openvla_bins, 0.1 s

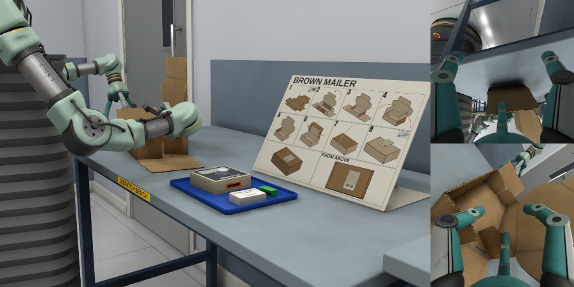R -170 -52 1405, -38 6 92, 80 -49 36, 70, tips 0 -43 146, 43 25 147, -28 24 145. L -376 -110 1818, 27 94 -20, 65 -3 76, 142, tips 0 81 147, 69 -39 147, -68 -40 147. Base. Camera 1125, 0 -98 -20

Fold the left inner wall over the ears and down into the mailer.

128 128 128 128 128 128 148 128 128 128 128 128 128 128 128 128 130 130 125 128 129 126 255 128 129 128 128 128 128 128 128 128 128 128 128
